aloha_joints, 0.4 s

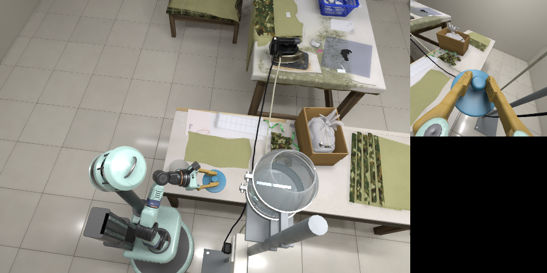R joints -80 -6 75 124 -78 60, 286 236 457, 87 23 -44, 26 -97 0, 26. Torso joints 438. Camera 284 -98 1486, -5 45 -89, 99 13 1
[-1.397, -0.100, 1.317, 2.161, -1.367, 1.055, 0.26, 0.438]

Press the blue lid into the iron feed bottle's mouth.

[-1.308, -0.159, 1.129, 2.117, -1.584, 0.899, 0.01, 0.438]
